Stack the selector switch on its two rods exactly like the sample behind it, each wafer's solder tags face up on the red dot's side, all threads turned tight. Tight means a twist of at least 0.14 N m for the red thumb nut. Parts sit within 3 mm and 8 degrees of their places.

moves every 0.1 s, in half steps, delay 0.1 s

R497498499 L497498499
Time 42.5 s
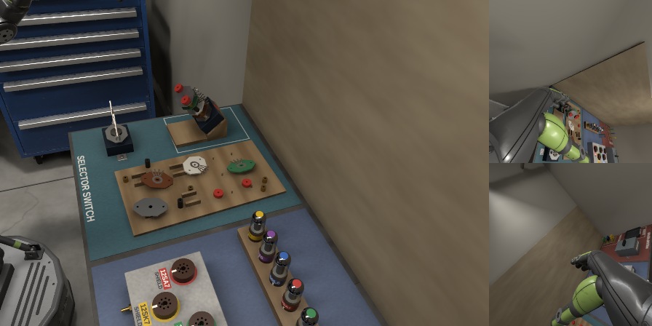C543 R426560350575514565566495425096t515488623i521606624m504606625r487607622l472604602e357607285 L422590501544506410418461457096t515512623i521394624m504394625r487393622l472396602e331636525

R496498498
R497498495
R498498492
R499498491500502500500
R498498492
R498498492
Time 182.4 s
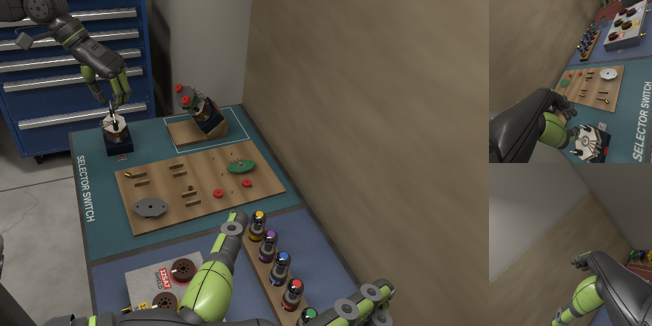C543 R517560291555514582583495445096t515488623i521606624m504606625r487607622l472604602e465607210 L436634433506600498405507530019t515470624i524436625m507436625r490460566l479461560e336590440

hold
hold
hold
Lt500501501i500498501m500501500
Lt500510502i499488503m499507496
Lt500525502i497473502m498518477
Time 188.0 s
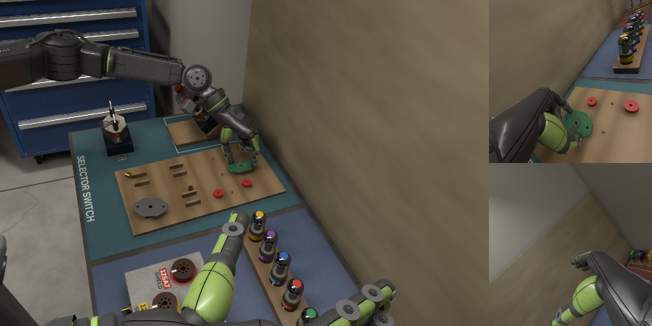C543 R517560291555514582583495445096t515488623i521606624m504606625r487607622l472604602e465607210 L513662423510597478406516528025t515480624i515424625m506456571r490460563l479461557e412608439

Lm500500497r500500497l500500498
Lm500500497r500500497l500500498
hold
Lm500500497r500499497l500499498
hold
Lm500500497l500499498
L499498498r499499499
hold
L499496498m500499499r500499499l500499499
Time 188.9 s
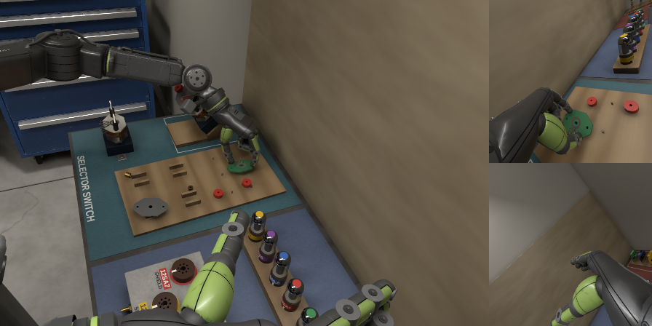C543 R517560291555514582583495445096t515488623i521606624m504606625r487607622l472604602e465607210 L513662423510597478406516528025t515480624i515424625m506456564r490459557l478459552e412608439

L497494499
L497490499
L498486501r500499499
L498476501
L496462500
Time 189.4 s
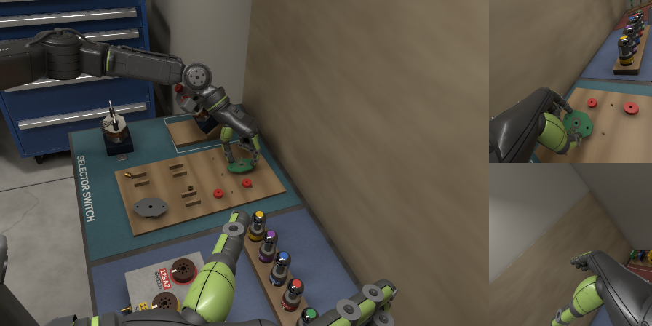C543 R517560291555514582583495445096t515488623i521606624m504606625r487607622l472604602e465607210 L513660423510597478406516529025t515480624i515424625m506455563r490458556l478458551e411607440

L481444504504492500500e477460521
L457426507509478499500
L441426510516466495500
L435444509522464489500
L437462503523466484500
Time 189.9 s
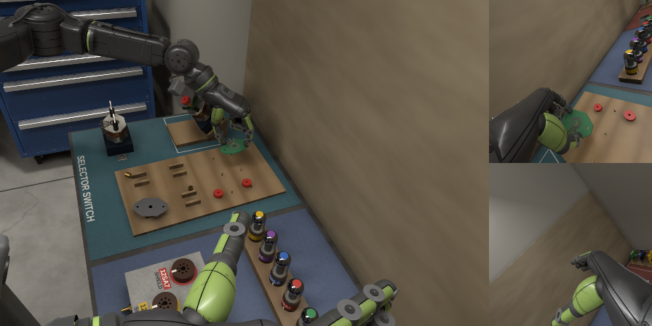C543 R517560291555514582583495445096t515488623i521606624m504606625r487607622l472604602e465607210 L504645425516598490402517513025t515480624i515424625m506455563r490457556l478458551e396593448

L432468504522464482500
L416466508517454482500
L401464513512444481500e419500509
L388464519502438485500
L382468522490436492500
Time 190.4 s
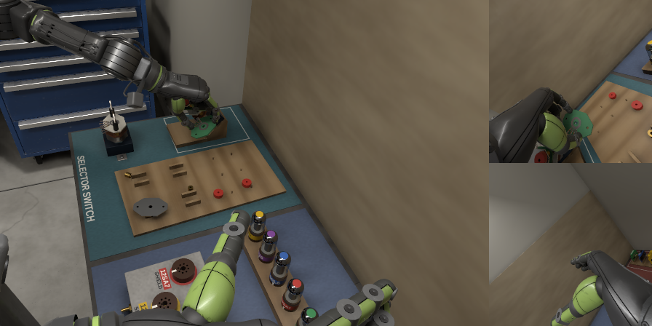C543 R517560291555514582583495445096t515488623i521606624m504606625r487607622l472604602e465607210 L482636428530594515409533476025t515480624i515424625m506455563r490457556l478458551e374592451

L381476523482436501500
L380482526477436509500
L386488527470438520500
L393494525465440531500
L407502521469448530500
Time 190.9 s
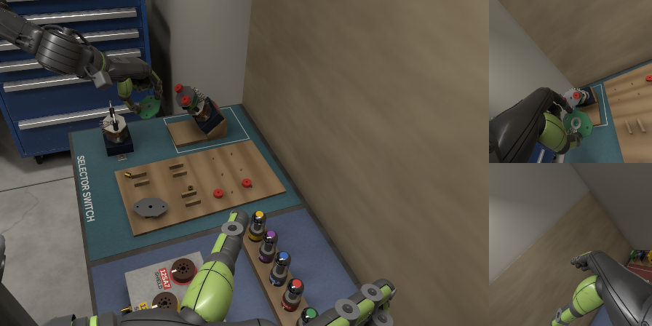C543 R517560291555514582583495445096t515488623i521606624m504606625r487607622l472604602e465607210 L451630435516598511437518424025t515480624i515424625m506455563r490457556l478458551e359589449

L421510517479456524500
L447516513490470515500
L470520509496484509500
L487514506
hold
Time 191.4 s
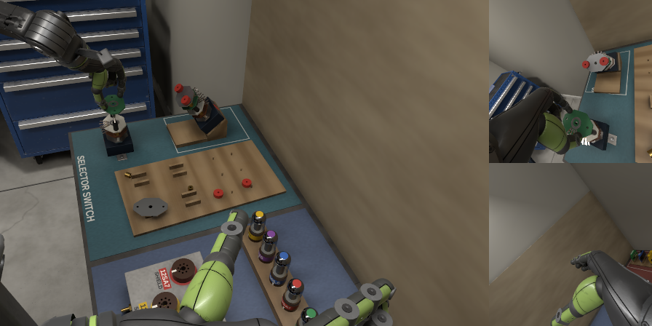C543 R517560291555514582583495445096t515488623i521606624m504606625r487607622l472604602e465607210 L435634438500600500461500408025t515480624i515424625m506455563r490457556l478458551e355589448

hold
hold
L496498498499496494500
L495496499497494490500
L496498500499496494500
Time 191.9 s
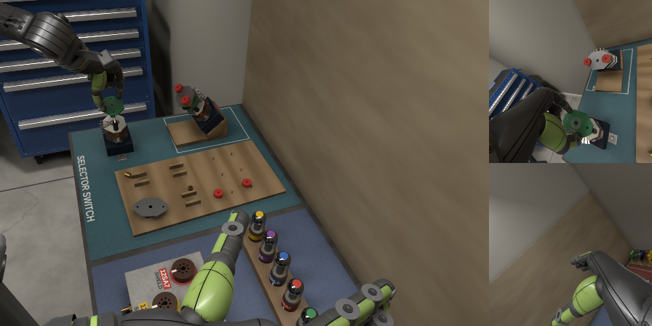C543 R517560291555514582583495445096t515488623i521606624m504606625r487607622l472604602e465607210 L435634438503600499463500407025t515480624i515424625m506455563r490457556l478458551e354589448

L497500502
L498504501
L498502501
L498500501
hold
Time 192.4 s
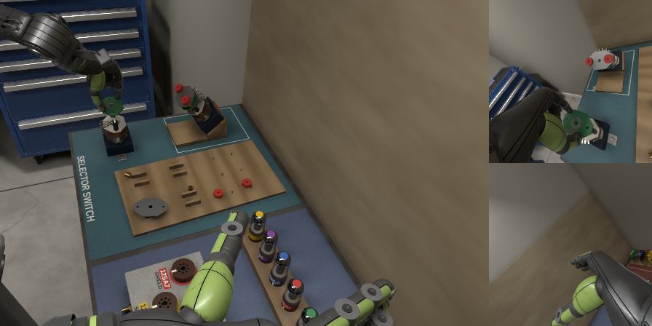C543 R517560291555514582583495445096t515488623i521606624m504606625r487607622l472604602e465607210 L434635439504600499464501407025t515480624i515424625m506455563r490457556l478458551e353589447

hold
hold
L498500501498500501500
L499500503
L499500503
L499502503
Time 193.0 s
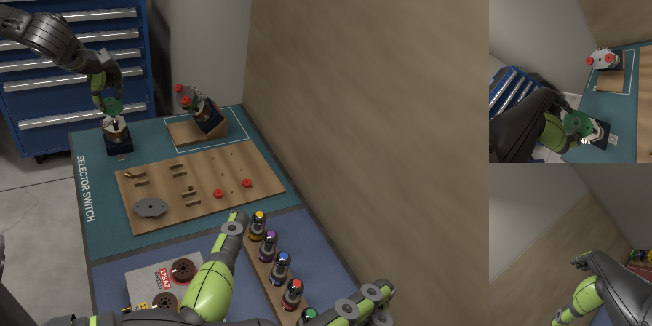C543 R517560291555514582583495445096t515488623i521606624m504606625r487607622l472604602e465607210 L434635439503600498464500407025t515480624i515424625m506455563r490457556l478458551e353589447

L498502501
hold
L499502498
L499504498
hold
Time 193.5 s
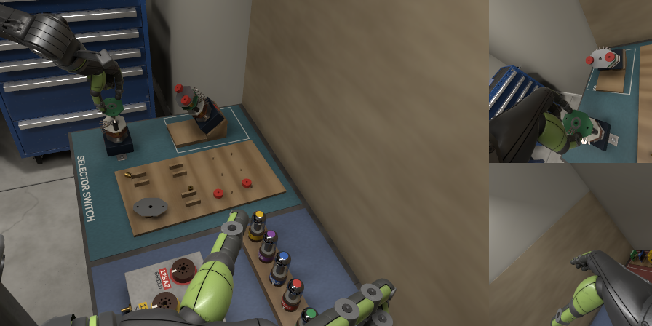C543 R517560291555514582583495445096t515488623i521606624m504606625r487607622l472604602e465607210 L434636439504600498464500407025t515480624i515424625m506455563r490457556l478458551e352589447

hold
hold
L500502500501500502500
L500504500
L499510498501502502500
L499514498
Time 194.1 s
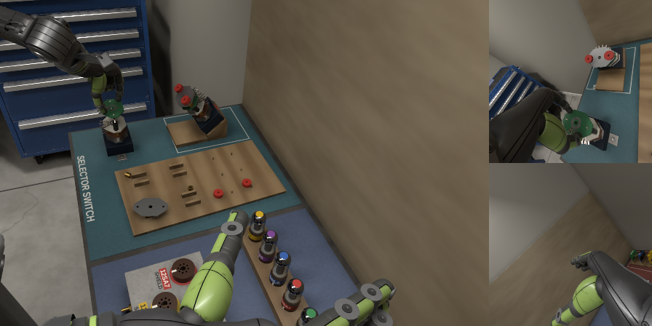C543 R517560291555514582583495445096t515488623i521606624m504606625r487607622l472604602e465607210 L434638439502600499463500407025t515480624i515424625m506455563r490457556l478458551e353589448

L497516499
L497514499
L499512498
L500506500
L500504500
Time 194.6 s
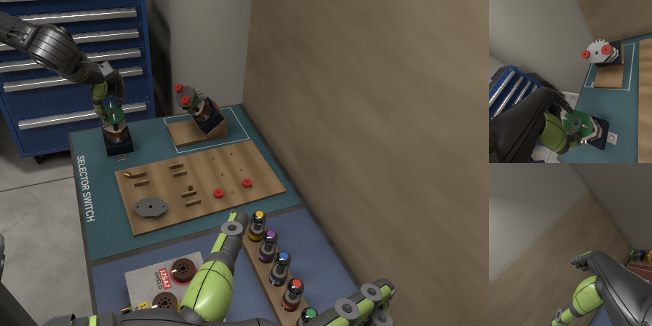C543 R517560291555514582583495445096t515488623i521606624m504606625r487607622l472604602e465607210 L434642439502600499463500407025t515480624i515424625m506455563r490457556l478458551e353590448

hold
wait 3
Lt502481496
Lt501487498i501514498m500500502r500501502l500501501
Lt500497500i500505500m500500506r500502506l501502505
Lt500504500i499498500m500501510r500503507l501503506
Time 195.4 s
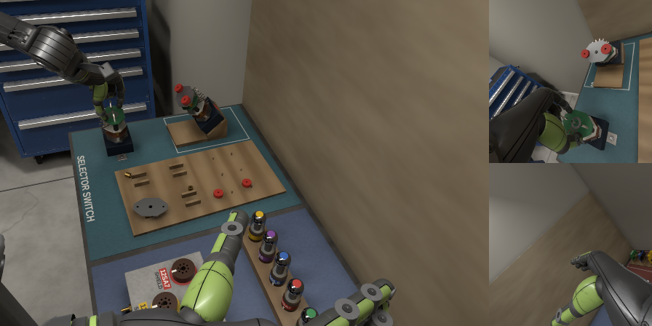C543 R517560291555514582583495445096t515488623i521606624m504606625r487607622l472604602e465607210 L434642439502600499463500407025t515480624i515424625m506455564r490458557l478459551e353590448

Lt500506500i499497500m500501508r500501507l501502506
Lt500506500i500496500m500501505
Lt500503500m500500502r500500502l500500503
Li500499500r500500502
hold
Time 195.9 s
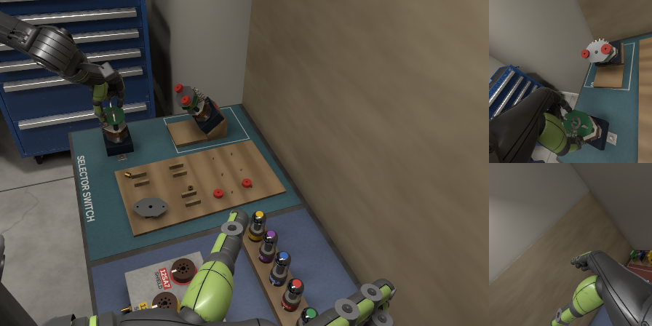C543 R517560291555514582583495445096t515488623i521606624m504606625r487607622l472604602e465607210 L434642439502600499463500407032t515486624i515421625m506456574r490460566l479461560e353590448

hold
L499494498
L499482498
L500470500
L498454501
L498444501
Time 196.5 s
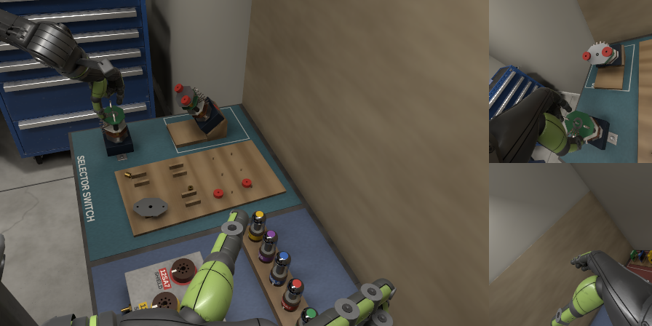C543 R517560291555514582583495445096t515488623i521606624m504606625r487607622l472604602e465607210 L434638439502600499463500407032t515486624i515421625m506456574r490460566l479461560e353589447

L499456498
L499478498
L499504498
L500516500
L500514500
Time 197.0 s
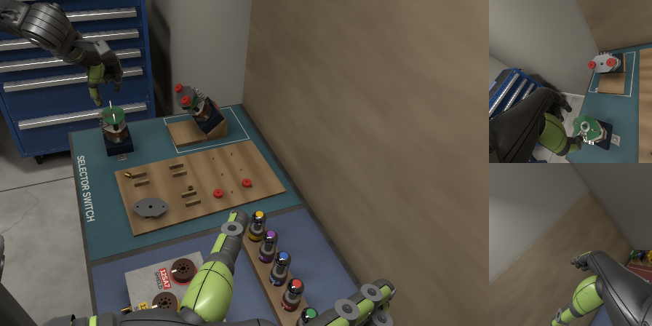C543 R517560291555514582583495445096t515488623i521606624m504606625r487607622l472604602e465607210 L434632439502600499463500407032t515486624i515421625m506456574r490460566l479461560e353589448

hold
L497500499
hold
L501496497t500494500i500506500
L508486493500502500500t500488500i500512500
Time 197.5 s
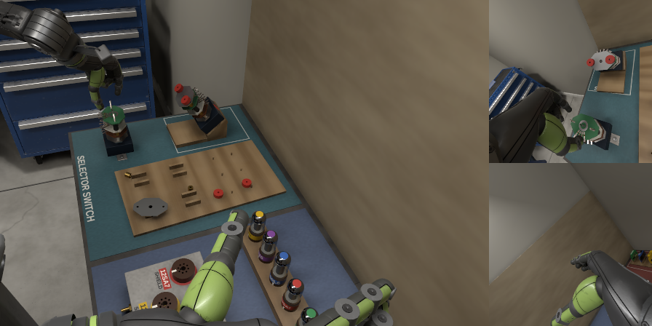C543 R517560291555514582583495445096t515488623i521606624m504606625r487607622l472604602e465607210 L434633439502600499463500407032t515485624i515421625m506456574r490460566l479461560e353589448

L518474487502508499500t500488500i500512500
L539474467509520495500t500499500i500503500
Re501500502 L564482447516532488500t501493498i501508498m500500498r500500498l500499498e561496512
L582494434517540485500t501500500i500503500m500501500r499500500l500499500e574496511
L588506428513542487500t501492498i501509498m500500499r500500499l500500499
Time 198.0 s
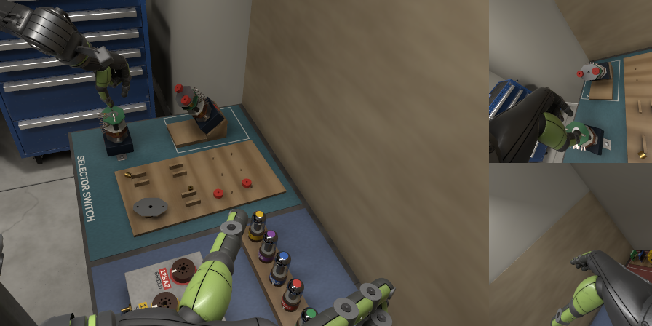C543 R517560291555514582583495445096t515488623i521606624m504606625r487607622l472604602e465607210 L445629431508599506447509416013t515473623i515435625m506456573r490460565l479461559e366588450

L588520428508542493500t501487497i502514496m500500497r500500497l500500497
L587528431503542498500t500500501i500501500m500499501r500500501l501500500
L586536434499542503500t500497500i500502500m500499500r500499500l501500500
L583544436496542509500t499507502i498490503m500500502r500500502l500500502e582510488
L579556441494538518500t499504501m500500501r500500501
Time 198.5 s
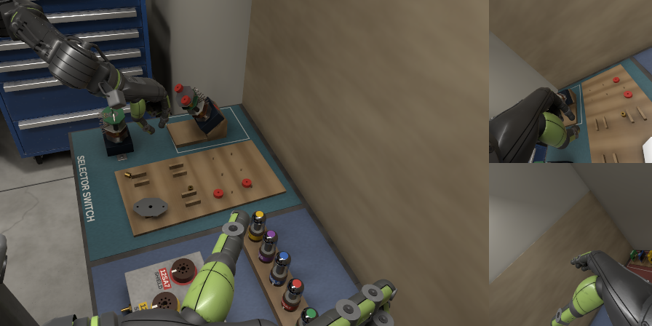C543 R517560291555514582583495445096t515488623i521606624m504606625r487607622l472604602e465607210 L469636413512599506419514443003t516467623i516442624m506456573r490460565l479461558e389592449

L573564447494534520500
L554572458495526515500i500498500
L535570472496518509500
L516554488498510504500
L505536497
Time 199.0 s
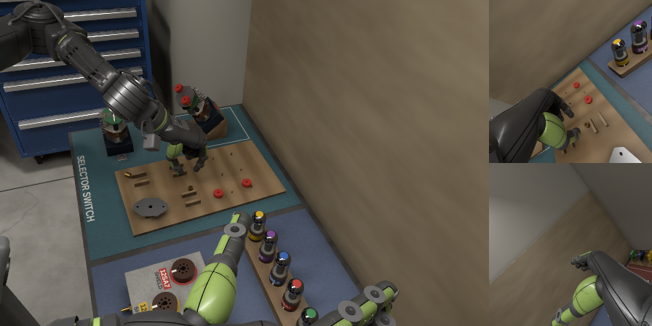C543 R517560291555514582583495445096t515488623i521606624m504606625r487607622l472604602e465607210 L484654401499600500407499464011t515472624i515435625m506456574r490460566l478461559e404598445

L498518501
hold
hold
hold
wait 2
L495498503
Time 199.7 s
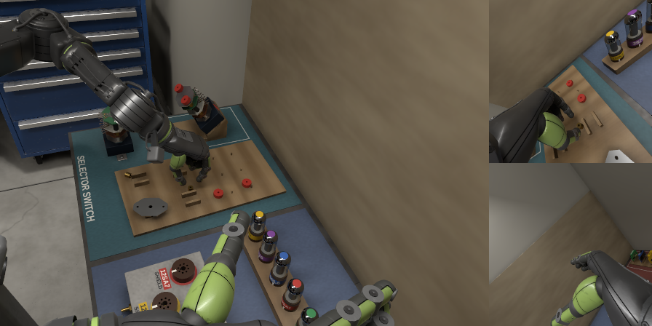C543 R517560291555514582583495445096t515488623i521606624m504606625r487607622l472604602e465607210 L485657401499600500406500465011t515472624i515435625m506456574r490460566l478461559e404599444

hold
hold
hold
L497510499
L496522498501502497500
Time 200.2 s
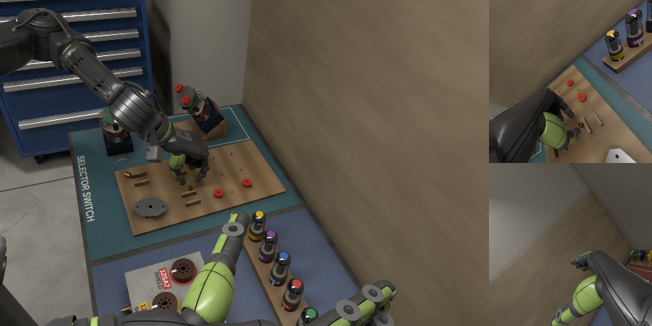C543 R517560291555514582583495445096t515488623i521606624m504606625r487607622l472604602e465607210 L484658401499600500406500465011t515472624i515435625m506456574r490460566l478461559e404600444

L496524498
L497518499
L498512501
L498506501
L500502500
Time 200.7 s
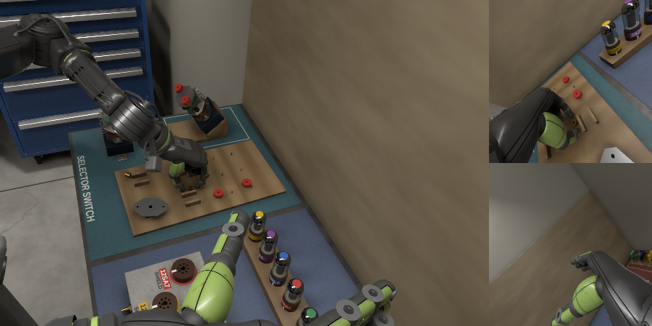C543 R517560291555514582583495445096t515488623i521606624m504606625r487607622l472604602e465607210 L484663401501600500406501466011t515472624i515435625m506456574r490460566l478461559e404602444

L500502500
L497500499e501492502
Le501490502
hold
L498498501
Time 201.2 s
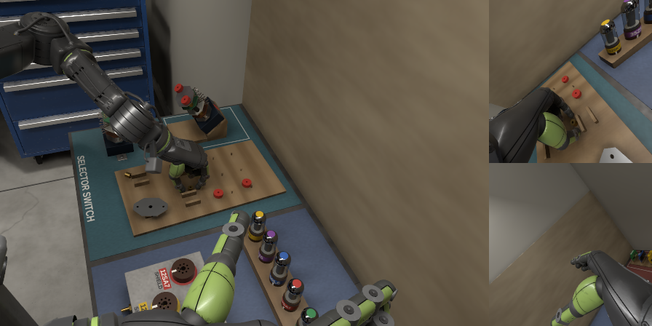C543 R517560291555514582583495445096t515488623i521606624m504606625r487607622l472604602e465607210 L484663401501600500406501466011t515472624i515435625m506456574r490460566l478461559e404601444

Lt500495500i500504500
hold
Lt500495500i500504500
Lt500496500i500505500
Lt500496500
Lt500496500i501505500
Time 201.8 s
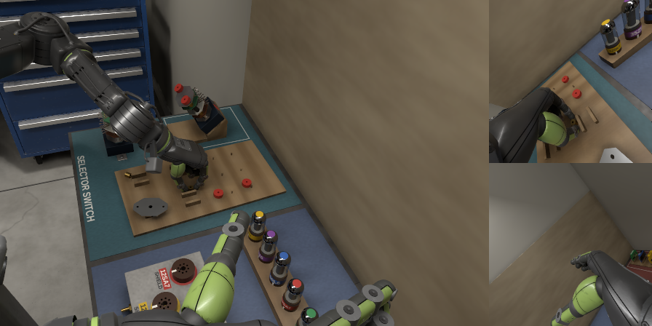C543 R517560291555514582583495445096t515488623i521606624m504606625r487607622l472604602e465607210 L484663401501600500406501466002t515466624i516441626m506456574r490460566l478461559e404601444

Lt500498499i500503499
Lt501494497i501507497m500500498r500500498l501500498
L498496501t501492497i501507497m500500497r500500497
L498482501t501491498i501507498m500500497r500500497l501500497
L497464502t501492498m500500497r500500497
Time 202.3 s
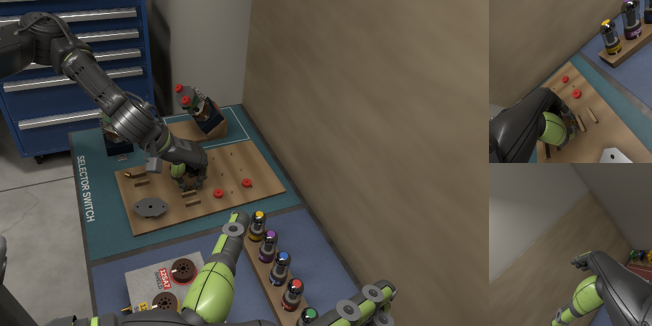C543 R517560291555514582583495445096t515488623i521606624m504606625r487607622l472604602e465607210 L484663401500600500406500466001t515465624i516442625m506456572r490460564l479461557e404601444

L488440507499502498500m500500497r500500497l500500498
L475422517501508495500m500500497r500500497l500500498
L453418535507516481500
L432424550515522470500i501508497m500500497r500499497l500499498
L417436560522524466500
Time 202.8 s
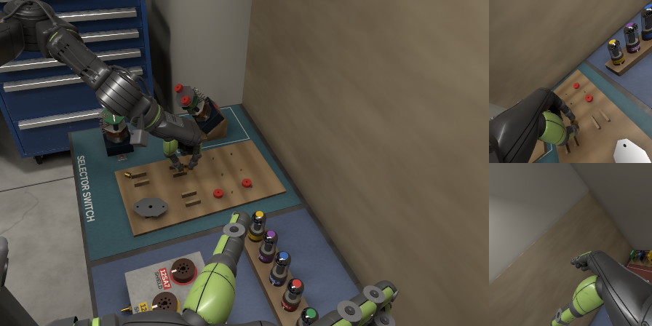C543 R517560291555514582583495445096t515488623i521606624m504606625r487607622l472604602e465607210 L478646407510599504404511474000t515464624i516442626m507456568r490460560l479460554e386594450

L412448563525526471500
L413460564522528487500i501507498m500500497r499499499l500499498
L413466569520530502500
L414472571514528512500
L415478572510528520500r500499499
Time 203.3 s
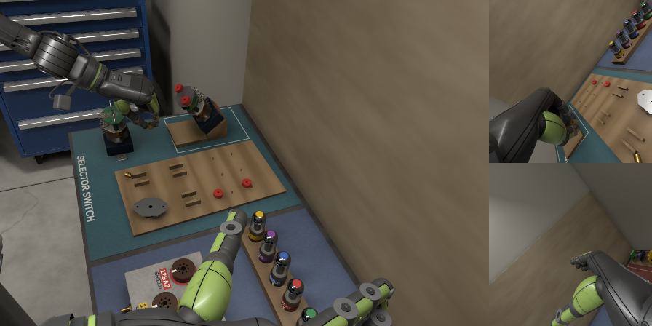C543 R517560291555514582583495445096t515488623i521606624m504606625r487607622l472604602e465607210 L455634424526595517403526503000t515464624i516442625m507456564r490459557l478459552e345589445

L425486566497526525500
L437492559484524528500
L445496552480524529500e488504496
L446502546480524521500e492508495
L454510540483520515500
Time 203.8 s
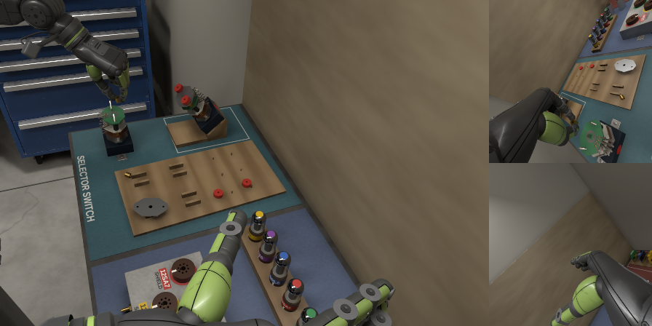C543 R517560291555514582583495445096t515488623i521606624m504606625r487607622l472604602e465607210 L436631440507600505403505524000t515464624i516442625m507456563r490458557l478459551e335588440

L472516524491512508500
L490518511
hold
hold
hold
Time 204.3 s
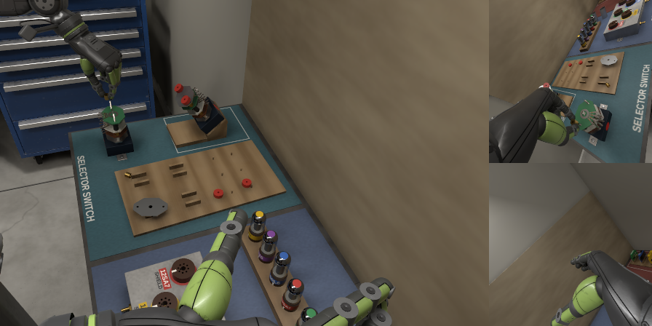C543 R517560291555514582583495445096t515488623i521606624m504606625r487607622l472604602e466607210 L431635445502600498405502530000t515464624i516442625m507456563r490458557l478459551e334588440

hold
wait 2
L501498497
hold
hold
L503502501
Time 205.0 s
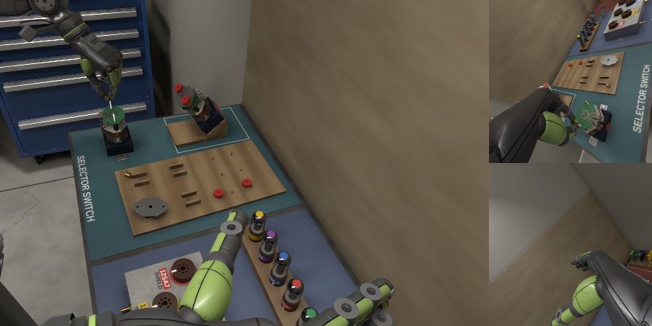C543 R517560291555514582583495445096t515488623i521606624m504606625r487607622l472604602e466607210 L431635445502600499405502530000t515464624i516442625m507456563r490458557l478459551e335588440

L504504502498502501500
L504504502
L503504501
L503504501
L503504501
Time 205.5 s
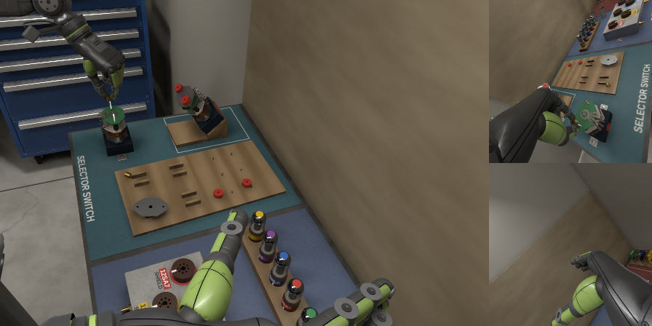C543 R517560291555514582583495445096t515488623i521606624m504606625r487607622l472604602e466607210 L432636445502600498405502531000t515464624i516442625m507456563r490458557l478459551e336588440

L502504499
L499504498
L499504498
L499504498
hold
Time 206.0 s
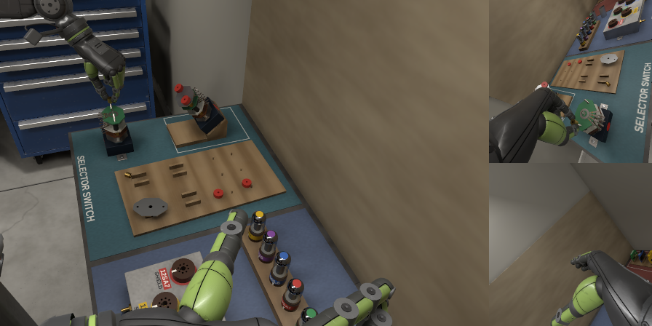C543 R517560291555514582583495445096t515488623i521606624m504606625r487607622l472604602e466607210 L432638445502600498405502531000t515464624i516442625m507456563r490458557l478459551e336588440

hold
hold
L497508499
L497518499
L497518499
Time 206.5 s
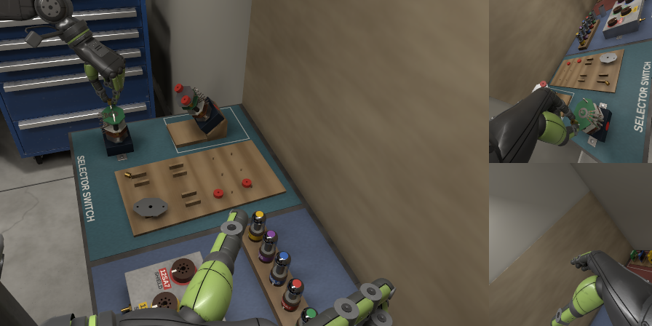C543 R517560291555514582583495445096t515488623i521606624m504606625r487607622l472604602e466607210 L432640445502600498405502531000t515464624i516442625m507456563r490458557l478459551e336588440

L499510498
L499504498500498500500
hold
hold
Lt501495499i501506498
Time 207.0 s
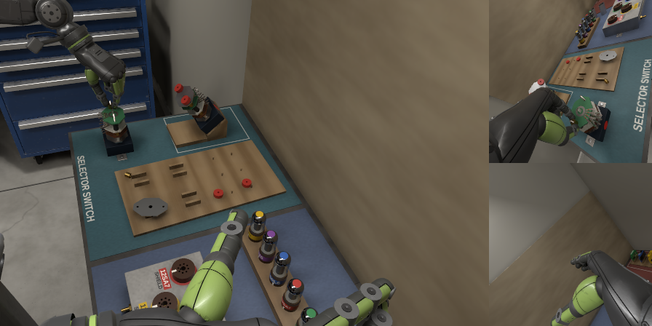C543 R517560291555514582583495445096t515488623i521606624m504606625r487607622l472604602e466607210 L432642445502600498405502530000t515464624i516442625m507456563r490458557l478459551e336588440

L500498500t500498500i500502500
Lt500501500i500499500
Lt500503500i500497500
Lt500504500i499496500
hold
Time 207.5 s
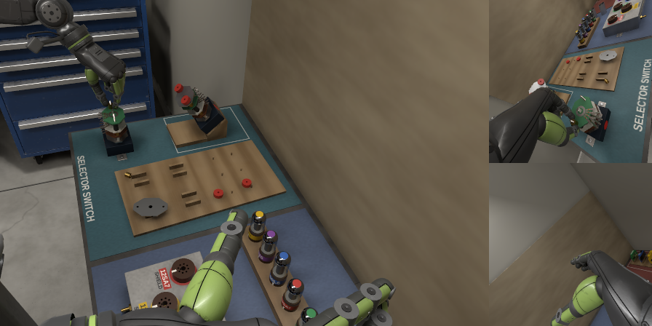C543 R517560291555514582583495445096t515488623i521606624m504606625r487607622l472604602e466607210 L432642445502600498405502530005t515467624i516439626m507456563r490458557l478459551e336588440

Lm500501503r500500502l500501502
Lm500500504r500501504l500501503
Lm500500504
Lm500500507r500503504l501501505
L499496498r500502504
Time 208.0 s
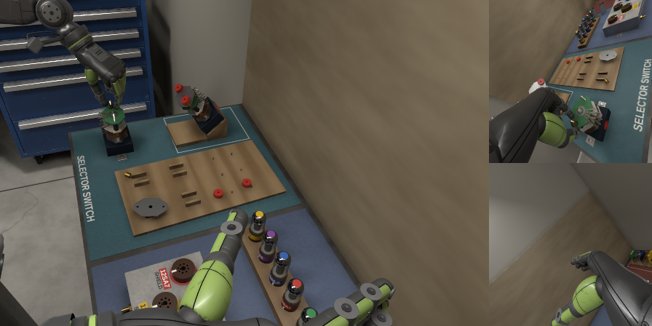C543 R517560291555514582583495445096t515488623i521606624m504606625r487607622l472604602e466607210 L432642445502600498405502530007t515469624i515437626m507456569r490460561l478460555e336588440

L499480498m499500505l501501504
L499460498r500500502l500500502
L500450500
L500452500m500500501r500499501l500500501
L502480499r500499501
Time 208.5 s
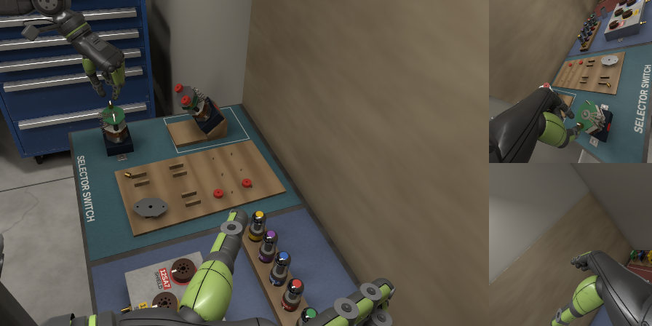C543 R517560291555514582583495445096t515488623i521606624m504606625r487607622l472604602e466607210 L432633445502600498405502530007t515469624i515437626m506456574r490461565l478461559e336588440

L501510497r500499501
L499516498
hold
L500500500
hold
hold
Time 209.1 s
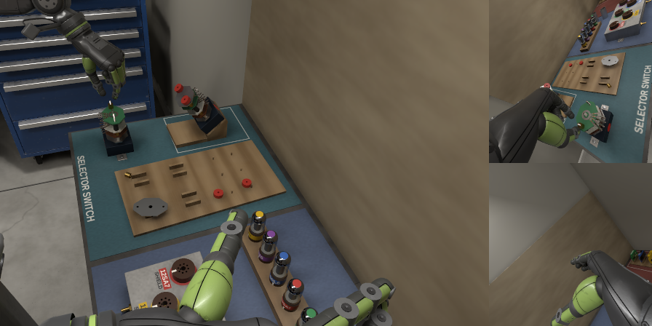C543 R517560291555514582583495445096t515488623i521606624m504606625r487607622l472604602e466607210 L432635445502600498405502530007t515469624i515437626m506457574r490460566l479461560e336588440

hold
Lt500502500i500497500
Lt500511502i499487502
Lt500525502i499472501
Lt500535499i499465498
Lt501531497i501472496
hold
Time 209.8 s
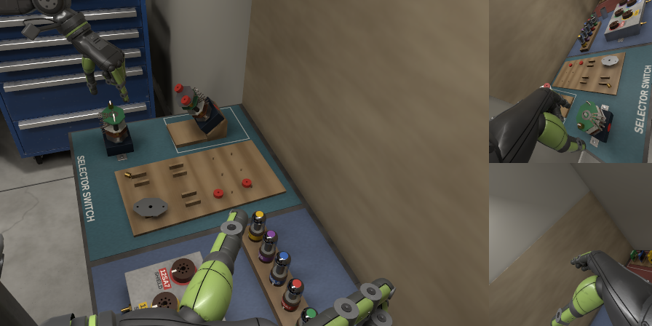C543 R517560291555514582583495445096t515488623i521606624m504606625r487607622l472604602e466607210 L432635445502600498405502530061t515504625i514400625m506456574r490460566l479461560e336588440

Lt500508498
hold
hold
L500488496501496502500t500489501i500511501
L502476492503490505500
L507474481508480509500t500488500i500513499
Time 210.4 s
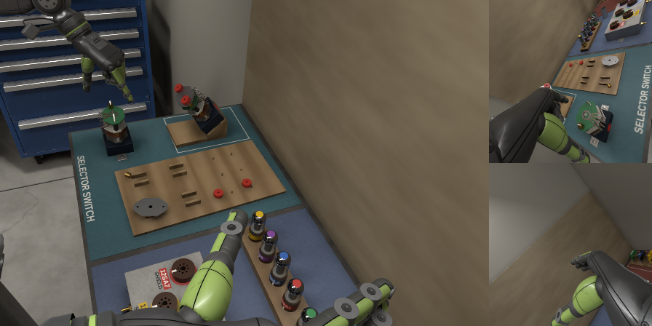C543 R517560291555514582583495445096t515488623i521606624m504606625r487607622l472604602e466607210 L432633445501600498404501528061t515505624i515402625m506456574r490460566l479461560e336588440

L514480468514468512500t500491496i500513489
L516490457520456509500t500489489i501514483
L518498452523448503500t501488483i501510485
L520506448521442499500t501490486i501509493
L522512447518440499500t501488492i501510498
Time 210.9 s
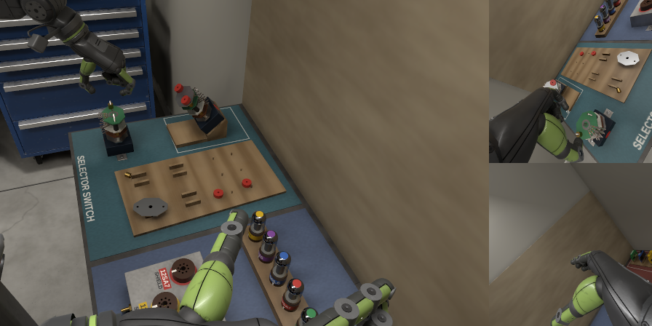C543 R517560291555514582583495445096t515488623i521606624m504606625r487607622l472604602e466607210 L435630436492599513401493492032t516486611i516423608m506456574r490460566l479461560e343588444

L523518449514438501500t501490498i501505500
Re500502500 L522522452515438505500t500496499i500505500e636510532
L522528452517440509500i500503500
L521528454520446514500t500501500
L518530461517456520500t500497500e657506489
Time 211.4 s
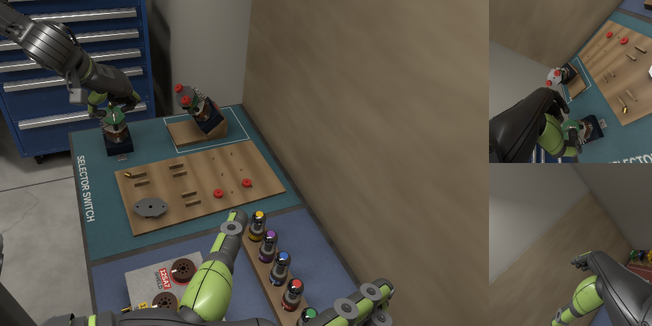C543 R517560291555514582583495445096t515488623i521606624m504606625r487607622l472604602e466607210 L441636423479596521420496440018t517477606i517432608m506456574r490460566l479461560e379591451

Re499502498 L515528467516466526500t501496500e635470477
L512526474518470529500t500500499i500501500e627436463
L511532475523470535500t500498499i500504499m500500498r500500499l500500499e635424444
L513538476528468539500t500499500i500500501m501500500r500500501l501500500e638440426
L515548475530470538500t500498500i500502499m500500499r500500499l500500499e633468410
